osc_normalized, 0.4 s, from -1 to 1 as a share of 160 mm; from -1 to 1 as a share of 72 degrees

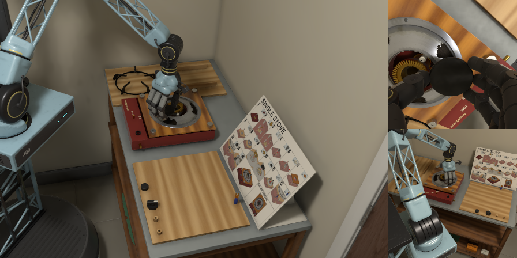R 463 431 144, -2 -4 -100, -34 -94 5, 69, tips 0 -48 176, 30 33 179, 0 44 178, -30 31 178. Base. Camera 999 -851 1247, -23 72 -65, 93 37 8

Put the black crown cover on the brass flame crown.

[0.043, 0.432, -0.037, -0.002, 0.005, 0.032, 0.28, 0.000, 0.000, 0.000, 0.000, 0.000, 0.000, 0.000, 0.000, 0.000, 0.000, 0.000, 0.000, 0.000, 0.000, 0.000]
